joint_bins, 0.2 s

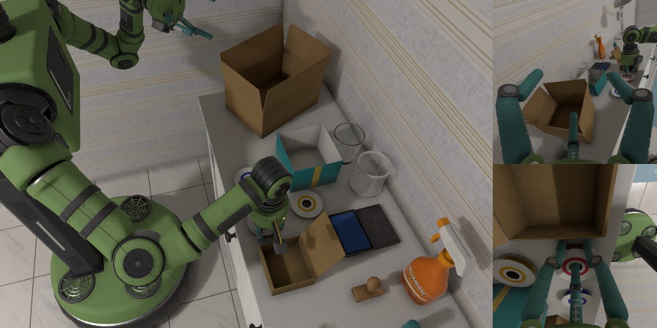R joints 41 46 -29 88 -124 106 79, 498 -356 16, 0 0 -100, -87 -50 0, 33. L joints 28 23 -7 143 -127 72 13, 464 60 319, 68 -73 -11, -72 -69 12, 102. Torso joints 674. Camera 346 -724 818, 16 58 -80, 96 -27 0

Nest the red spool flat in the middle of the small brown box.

141 136 122 131 140 134 132 70 128 128 128 128 128 128 128 255 128
